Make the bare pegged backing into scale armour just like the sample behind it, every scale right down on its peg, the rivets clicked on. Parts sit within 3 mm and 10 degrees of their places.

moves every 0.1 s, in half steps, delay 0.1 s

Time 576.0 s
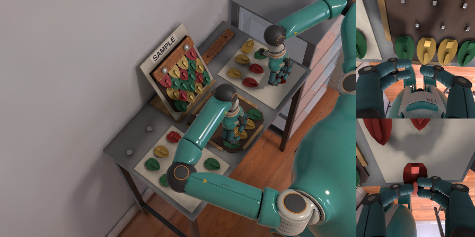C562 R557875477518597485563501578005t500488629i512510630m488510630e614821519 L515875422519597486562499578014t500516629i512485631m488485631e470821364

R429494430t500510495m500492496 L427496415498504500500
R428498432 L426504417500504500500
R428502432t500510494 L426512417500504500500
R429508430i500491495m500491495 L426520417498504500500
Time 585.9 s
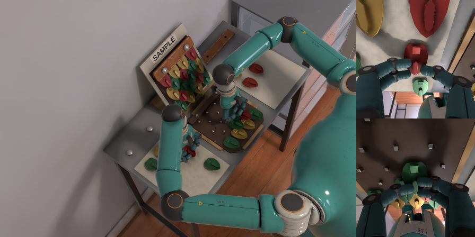C562 R516886447519597484563500578004t500488629i512510630m488510630e563833504 L474886412518597484566500575015t500517629i512485631m488484630e466827346

R500502500
hold
Rt500509495i500492496m500491495 Lt500495500i500504500m500504500
R500500500t500503499i500497499m500497499 L498502500t500494500i500505500m500505500
Rt500499500i500501500m500501500 L498504500i500505500m500505500
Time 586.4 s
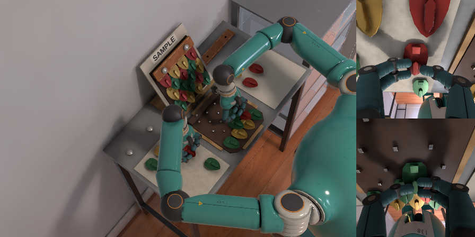C562 R516886447519597484563500578004t500488629i512510630m488510630e563833504 L474886412518597484566500575013t500516629i512485631m488485630e466827346

R500498500t500498500i500502500m500502500 L500506500t500496500i500505500m500505500
R500496500t500497500i500503500m500504500 L500502500t500499499i500502499m500502499
R500484500t500497500i500503500 L500484500t500494496i500505497m500505497
R499470504 L504464501t500489492i500509494m500509494
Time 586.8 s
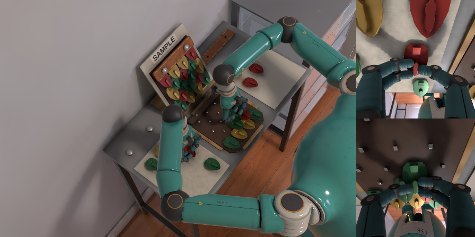C562 R516885447519597484563500578010t500486629i512512630m488513631e563833504 L474886411518597484566500575006t500512630i512489631m488489631e466827346

R502460518i500502500m500502500 L515452506t500488491i500510494m500510494e501472504
R503458541 L532454514t500488492i500511494m500511494e502474512
R504462575i500501500 L557464526500498500500e504480527
R506468604500498500500i500501500 L580474535
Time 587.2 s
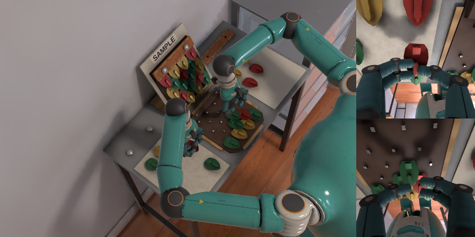C562 R516877453519597484563500578014t500484629i512515630m488515631e565829505 L479877414518597485566500575004t500511629i512489630m488489630e466823348

R507484616 L591484541500496500500
R506504618502496500500 L595496541
R505518616 L591504541
R507526612 L587512540500498498500
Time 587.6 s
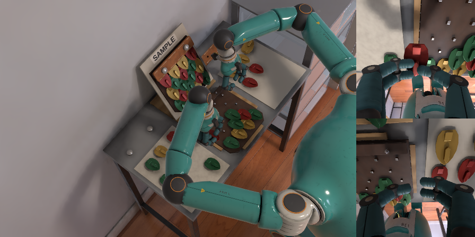C562 R517875478519597485561500579014t500484629i512515631m488515631e575826511 L498874422518597485564500576004t500511629i512489630m488489630e468821358

R506528588500498500500 L569518529500496498500
R502524557 L544520520
R499514526502498502500 L521514509
hold
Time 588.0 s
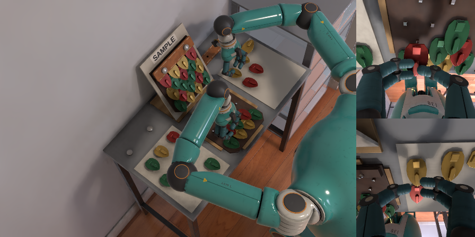C562 R518880494519597485560501580014t500484629i512515631m488515631e581828514 L511878428519597485563500578004t500511629i512489630m488489630e471824368

hold
hold
hold
hold
R504510499500500498500 L498514502498496502500
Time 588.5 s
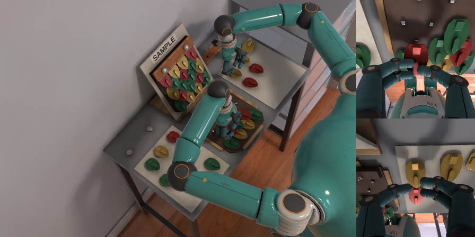C562 R518880495518597486560501580014t500484629i512515631m488515631e582828514 L511878428519597485563499578004t500511629i512489630m488489630e471824368

R507518495 L497528504498494502500
R507522495 L499530504
R504518497 L498522502
R504516499 L498518500
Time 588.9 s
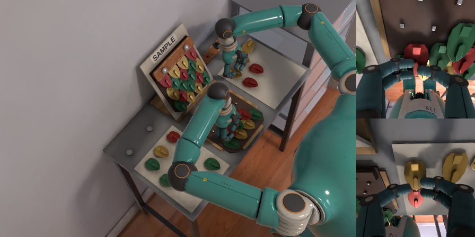C562 R519884494519597486560500580014t500484629i512515631m488515631e582830514 L511883429519597485561501579004t500511629i512489630m488489630e471826369

R502512498 L498518500
L500512502
R500502500
hold
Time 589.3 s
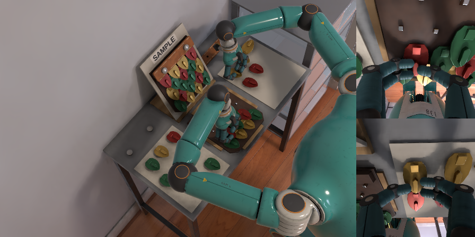C562 R520886494519597486560500580014t500484629i512515631m488515631e583831514 L511886429519597485561501579004t500511629i512489630m488489630e471828369

hold
R500502500t500504500i500496500m500496500 L500500500t500491495i500508496m500508496
R500504500t500505500i500495500m500495500 Lt500497499i500503499m500503499
R500506500i500495500m500495500 L500498500t500501500i500499500m500499500
R500500500t500504500i500495500m500495500 L500494500t500502500i500498500m500498500
R500482500t500501499i500498499m500498499 L500484500t500503500i500497500m500497500
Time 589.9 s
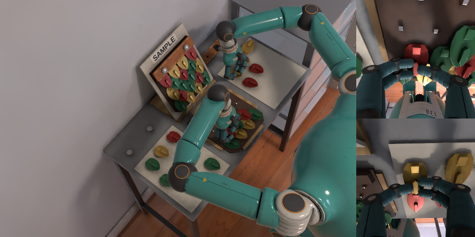C562 R520887494519597486560500580007t500487629i512512631m488512631e583831514 L511885429519597485561501579006t500512629i512489630m488489630e471828369

R500462498t500506496i500495497m500495497 L496470499t500503500i500497500m500497500e499476496
R494452483500502500500t500511492i500491494m500491494e490474497 L485460490
R489454462t500512492i500490494m500490494 L469458476t500502500
R481458431t500513492i500489494m500489494 L444462454500502500500i500499500m500499500
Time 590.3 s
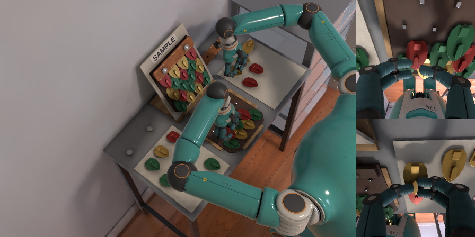C562 R519880492519597485561500580005t500488629i512510630m488510630e582828514 L509880428519597485561501579012t500515629i512486631m488486631e471824367

R474466408 L419468439
R468480395 L408480431500502500500
R468494393500502500500 L408494431
R470500395 L408500433500504500500
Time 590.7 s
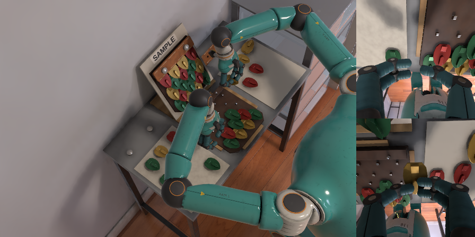C562 R514873474519597486561500579004t500489629i512510631m488510631e572826510 L494873416518597485562500579014t500516629i512485631m488485631e467821352

R470500395498502500500 L408502431
R470500393 L408506431500502500500
R470502395500502500500e438496449 L410512431498502500500e504496438
R470510395 L410520431e506498444
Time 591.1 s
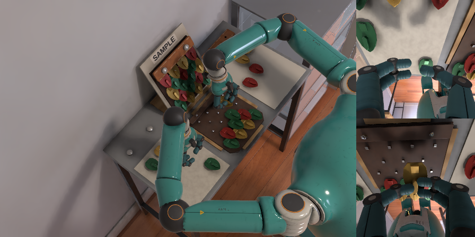C562 R508873451519597485562500579004t500489629i512510631m488510631e559827501 L474874401519597485563500577014t500516629i512485631m488485631e466821336

R471518399 L412526436500502500500e507502450
R476522422498502502500 L432528448e505506464
R485522449 L456526468500502500500
R493516477 L480516485
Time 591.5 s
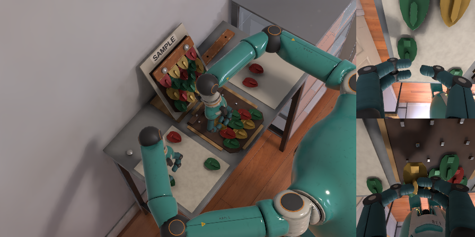C562 R502875432519597486562500578004t500489629i512510631m488510631e547827489 L458878389519597485564499577014t500516629i512485631m488485631e468821326

R497502494
L500500500
hold
R500502500 L502502500
R500514502500498500500 L504510499500498502500
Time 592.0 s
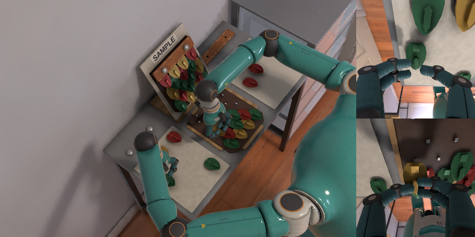C562 R501878428518597485563501578004t500489629i512510631m488510631e546829487 L454880386519597485565500576014t500516629i512485631m488485631e468822325

R497528504500496500500 L506518497500496502500
R497530504 L507520495
R498524502 L504518497
R500520502 L502516498
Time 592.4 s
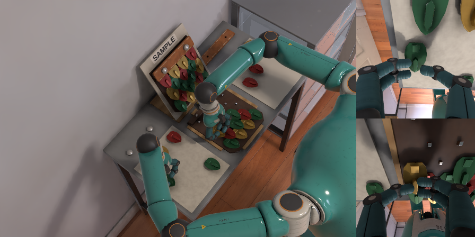C562 R501882428518597485561501579004t500489629i512510631m488510631e546831487 L455884385518597485563500577014t500516629i512485631m488485631e468823323

R500518502 L502512498
Ri500488493 L500506498
R500504500
hold
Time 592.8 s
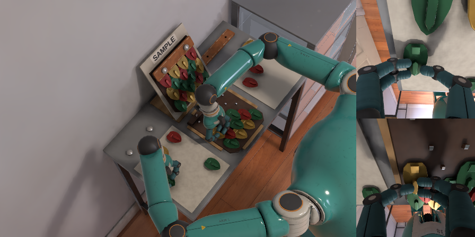C562 R501886429518597485561501579004t500489629i512510631m488510631e546833488 L456886385518597485563500577014t500516629i512485631m488485631e468824323

L500500500
Rt500509495i500491495m500491496 Lt500496500i500504500m500504500
R500502500t500503498i500497498m500497498 L500502500t500495500i500505500m500505500
R500500500t500499500i500501500m500501500 L500504500i500505500m500505500
Rt500498500i500502500m500502500 L500506500t500496500i500505500m500505500
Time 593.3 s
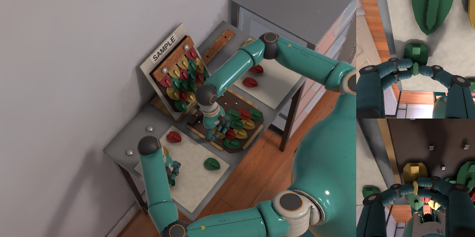C562 R501886429518597485561501579004t500489629i512510631m488510631e546833488 L456886385518597485563500577011t500515629i512486631m488486631e468824323

R500496500t500497500i500504500m500504500 L500502500t500499499i500502499m500502499
R500484500t500496500i500504500m500504500 L500484500t500494496i500505497m500505497
R500470502 L502464502t500489492i500509494m500509494
R506460517 L513452512t500488492i500510494m500510494
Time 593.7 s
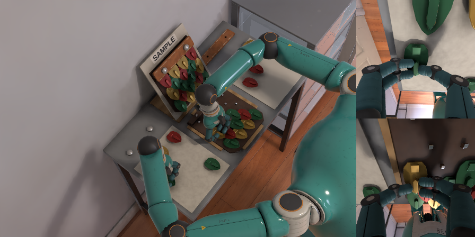C562 R501884429518597485561501579011t500486629i512514631m488514631e546832487 L456885385518597485563500577006t500512629i512489631m488490631e468824323

R513456540 L527454524t500488492i500511494m500511494
R524460574 L548460547
R533468599 L564466565
R537480612 L573480574
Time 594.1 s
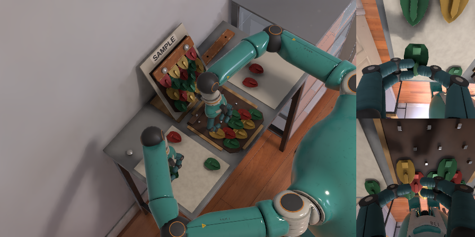C562 R502876435518597485561501579015t500484629i512515631m488515631e551828493 L459877388518597485563500577004t500511628i512490630m488490630e467821326

R537492612 L573494572e496496562
R537500612 L573500570
R537500612 L573498572
R537500612 L573500574
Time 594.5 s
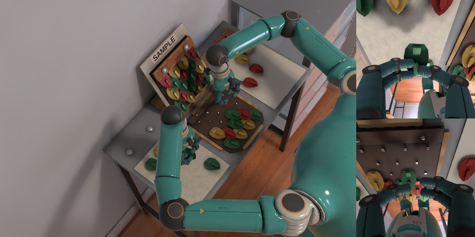C562 R510873458518597485562501579015t500484629i512515631m488515631e566827506 L475873404518597485563500577004t500511628i512490630m488490630e466820340

R537500612 L573500572
R537506612 L573502572
R535512612e558490522 L573502572
R535520612 L573510572
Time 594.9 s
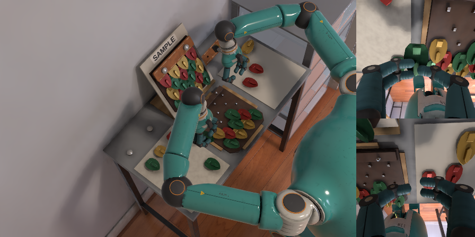C562 R519873486518597484562501579015t500484629i512515631m488515631e581826514 L493873421518597484564500577004t500511628i512490630m488490630e468821358

R536528608 L570518568
R527530582 L553522554500498498500
R517524555 L536522535
R507512525 L516514516
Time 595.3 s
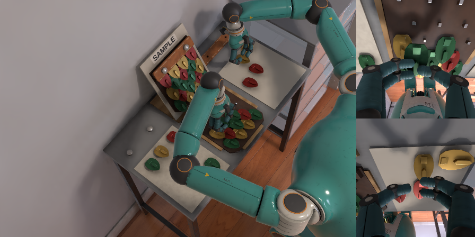C562 R526879508519597484562501579015t500484629i512515631m488515631e590826517 L507876436519597484563500578004t500511628i512490630m488490630e474823374

R503504508
L500500500502500500500
hold
hold
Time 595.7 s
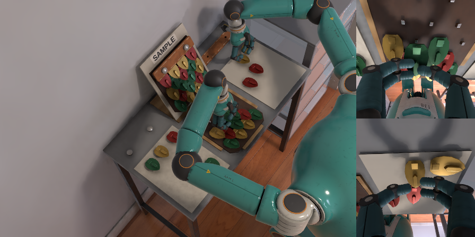C562 R527880511519597485561501579015t500484629i512515631m488515631e591827517 L509878438519597485563500578004t500511628i512490630m488490630e475824376

hold
hold
R501508496 L498514502498500502500
R503518494 L496526503
R504522497 L498528502
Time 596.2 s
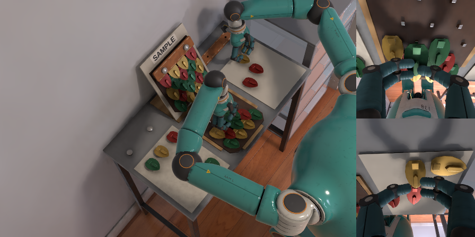C562 R527882510518597485561501579015t500484629i512515631m488515631e592827517 L509880438518597484563501578004t500511628i512490630m488490630e475825376

R504518497502502500500 L498522500
R503516496 L500520500
R502512498500500500500 L500518502
L500512500
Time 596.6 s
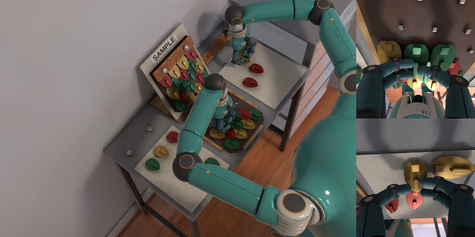C562 R528885510518597486562500578015t500484629i512515631m488515631e593828517 L508885438518597484563501578004t500511628i512490630m488490630e475828376

R500502500 L500504500
hold
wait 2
R500502500t500505501i500495500m500495500 L500500500t500491495i500508496m500508496
R502504500 L500498500t500497499i500503499m500503499
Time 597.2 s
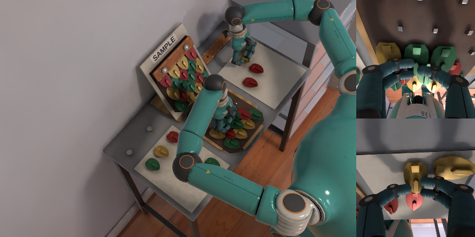C562 R528886510518597485562500579015t500484629i512515631m488515631e593829517 L508886438518597484563501578004t500511628i512490630m488490630e475828376

R502506500t500505501i500495500m500495500 Lt500501500i500499500m500499500
R500500502t500504500i500495500m500494500 L500494500t500502500i500498500m500498500
R500482500t500501498i500498498m500498498 L500482500t500503500i500497500m500496500
R500462498t500506495i500494496m500494496 L500470498t500503500i500497500
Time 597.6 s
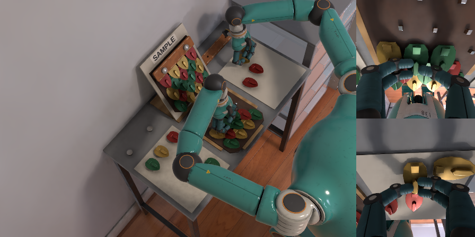C562 R528886510518597485562500579006t500488631i512511632m488511632e593829517 L508885438518597484563501578008t500513629i512488631m488488631e475828376

R500452484t500512490i500490493m500491493 L496462487i500497500m500497500e495470489
R497454463t500513491m500491494 L490460472e489470476
R493460432i500489494m500489494 L482464453
R490470408 L477474434
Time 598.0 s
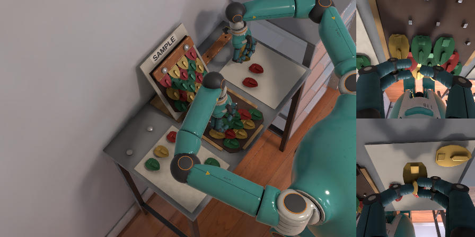C562 R528877505518597485562500578004t500489629i512510630m488510630e592826517 L507877434518597484563501578013t500516629i512485631m488485631e474823374

R490482396e471492492 L474486426500502500500
R492494394e465496489 L474498424
R492500396e463504489 L474502426500504498500
R490504396498502500500e457504486 L472504426
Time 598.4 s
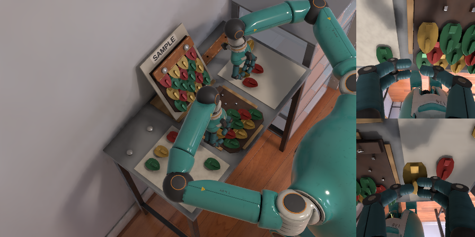C562 R526873482518597486562500579004t500489629i512510630m488510630e587824516 L501874418518597485564501577014t500516629i512485631m488485631e469821359

R490510396e448508481 L474518426
R489514400 L473524430500502500500
R494522423 L479528445
R497522449 L487524464
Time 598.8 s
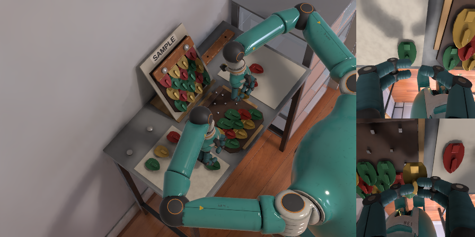C562 R524876460518597485562500578004t500489629i512510630m488510630e576826512 L496878403518597485565499576014t500516629i512485631m488485631e466822342

R499514478 L494514483
R499506494 L499506496
hold
hold
R497514504 L502508498500498500500
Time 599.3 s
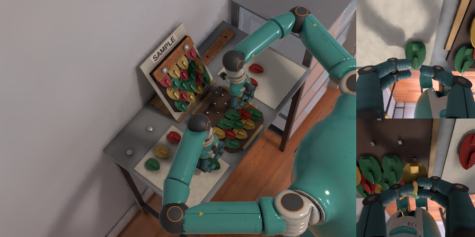C562 R524878456518597485563500578004t500489629i512510630m488510630e573828510 L495881400518597485565500576014t500516629i512485631m488485631e466823336

R495528505500498498500 L503518496
R497530504 L503522496500498500500
R498522502 L503518496
R500520502 L502514498
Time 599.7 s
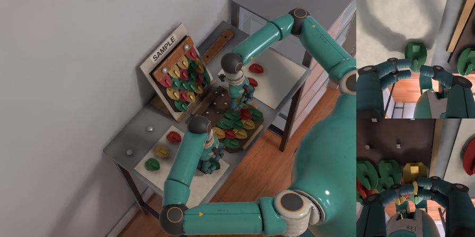C562 R523883456519597485562500579004t500489629i512510630m488510630e572831510 L495884399519597485564500577014t500516629i512485631m488485631e466825336

R500518502 L502512498
R500510500
hold
hold
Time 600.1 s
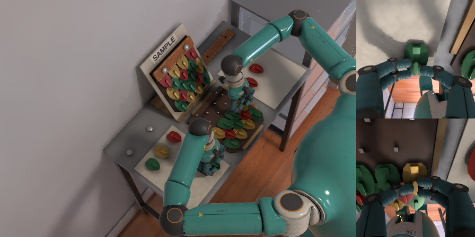C562 R523886457519597485562500579004t500489629i512510630m488510630e572832510 L496886399519597485564500577014t500516629i512485631m488485631e466826336

hold
R500502500t500506496i500494497m500494497 L500502500t500494501i500505500m500505500
R500500500t500500501i500499500m500499500 L500504500
Rt500498500i500501500m500501500 L500504500t500495500i500505500m500505500
R500496500t500497500i500503500m500503500 L500502500t500501500i500502500m500501500
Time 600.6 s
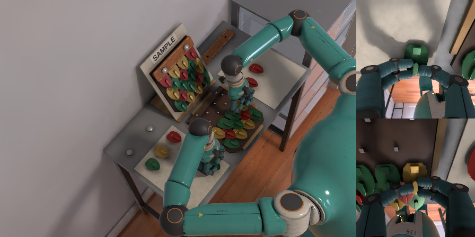C562 R523885457519597485562500579005t500488629i512510631m488510631e572832510 L496886399519597485564500577007t500512630i512488631m488488631e466826336

R500484500t500496500i500504500m500504500 L500484500t500496497i500503498m500504497
R500470502t500497500 L502462502t500491494i500507496m500508495
R506460517500502500500i500503500m500503500 L502452514t500487491i500510494m500511494
R515458536500504500500 L504454533
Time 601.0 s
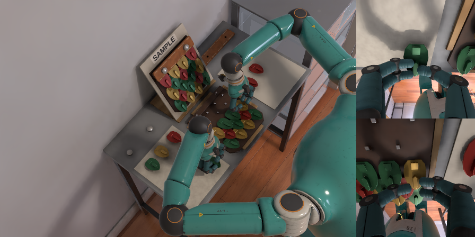C562 R523881457519597485562500579013t500484629i512514631m488514631e572831510 L496881399518597485564500577005t500511629i512489630m488489630e466825336

R527462566500506500500 L506464563t500488492i500511494
R536472590500508500500 L507474586498498500500e506486588
R543488603500508500500 L509488596
R542502605500508500500 L509496598
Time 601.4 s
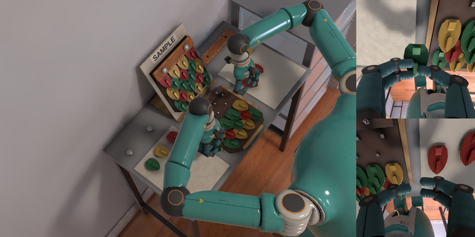C562 R529874473518597484566500575015t500484629i512515631m488515631e583826515 L497874414519597484563500577004t500511629i512489630m488489630e467821348

R541516602500508500500 L507506596
R539526598500508500500 L508510592
R530528577502506500500e555494507 L506518572
R520522549502504500500e534492503 L504520547
